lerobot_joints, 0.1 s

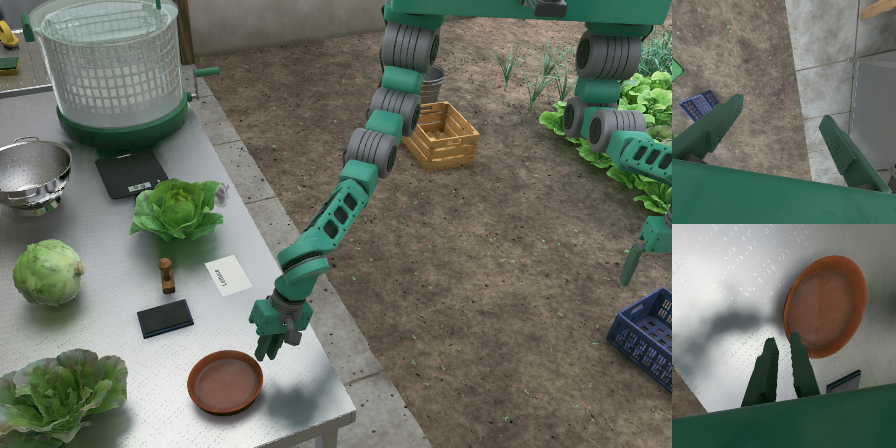R joints 20 31 38 25 140 90 102, 634 -526 44, 20 -31 -93, 50 -78 37, 17. L joints 0 6 89 19 117 152 117, 534 235 221, 0 0 -100, 0 -100 0, 104. Torso joints 369. Base. Camera 1423 -388 1040, -78 0 -63, -3 100 4
{"right_j1.pos": 20.0, "right_j2.pos": 30.5, "right_j3.pos": 37.9, "right_j4.pos": 24.5, "right_j5.pos": 139.8, "right_j6.pos": 90.2, "right_j7.pos": 102.2, "right_grip.pos": 16, "left_j1.pos": -0.1, "left_j2.pos": 6.4, "left_j3.pos": 88.8, "left_j4.pos": 19.0, "left_j5.pos": 116.8, "left_j6.pos": 151.7, "left_j7.pos": 116.8, "left_grip.pos": 100, "t1.pos": 369.1, "forward.pos": 0.0, "left.pos": 0.0, "turn_left.pos": 0.0}

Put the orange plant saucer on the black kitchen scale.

{"right_j1.pos": 20.2, "right_j2.pos": 31.7, "right_j3.pos": 36.5, "right_j4.pos": 23.9, "right_j5.pos": 140.2, "right_j6.pos": 89.2, "right_j7.pos": 102.7, "right_grip.pos": 16, "left_j1.pos": -0.1, "left_j2.pos": 6.4, "left_j3.pos": 88.8, "left_j4.pos": 19.0, "left_j5.pos": 116.8, "left_j6.pos": 151.7, "left_j7.pos": 116.8, "left_grip.pos": 100, "t1.pos": 369.1, "forward.pos": 0.0, "left.pos": 0.1, "turn_left.pos": 0.0}
